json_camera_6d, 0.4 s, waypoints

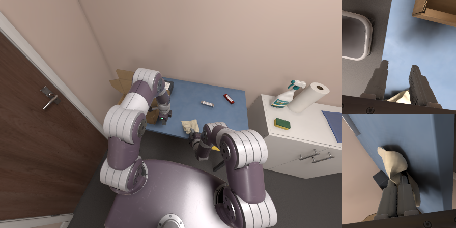R 151 122 937, -12 -49 86, -31 84 44, 6. L -40 47 900, 0 56 83, 20 -81 55, 37. Base. Camera 1677, 0 -57 -82
{"right": {"position": [0.151, 0.122, 0.937], "rotation": [0.944, 0.214, 0.252, -0.309, 0.844, 0.439], "gripper": 0.006}, "left": {"position": [-0.040, 0.047, 0.900], "rotation": [-0.979, -0.167, 0.119, 0.205, -0.808, 0.552], "gripper": 0.037}, "base": [0.000, 0.000, 0.000]}

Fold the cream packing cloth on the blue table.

{"right": {"position": [0.138, 0.184, 0.912], "rotation": [0.920, 0.196, 0.340, -0.349, 0.806, 0.478], "gripper": 0.005}, "left": {"position": [-0.040, 0.047, 0.899], "rotation": [-0.979, -0.167, 0.118, 0.205, -0.809, 0.551], "gripper": 0.037}, "base": [0.000, 0.000, 0.000]}
